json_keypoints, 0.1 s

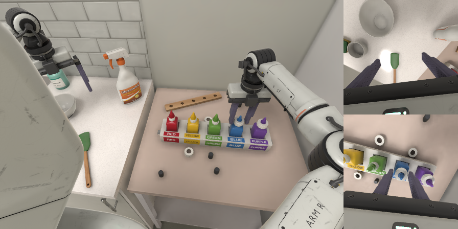R 562 -364 981, 0 0 -100, 8 -100 0, 47. L 537 261 1098, 0 0 -100, 64 -77 0, 128. Base. Camera 98 -192 1538, 64 12 -76, 12 -99 -6
{"right": {"points": [561.9, -364.1, 1100.8, 558.9, -330.1, 981.0, 564.6, -397.3, 980.7]}, "left": {"points": [537.0, 261.2, 1217.9, 584.7, 204.9, 1097.8, 489.4, 318.1, 1098.0]}, "base": [0.0, 0.0, 0.000]}

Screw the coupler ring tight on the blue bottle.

{"right": {"points": [561.9, -364.1, 1100.5, 560.0, -342.5, 980.6, 563.5, -384.9, 980.4]}, "left": {"points": [536.9, 261.3, 1218.0, 584.5, 204.9, 1097.9, 489.3, 318.2, 1098.1]}, "base": [-0.2, 0.0, 0.000]}
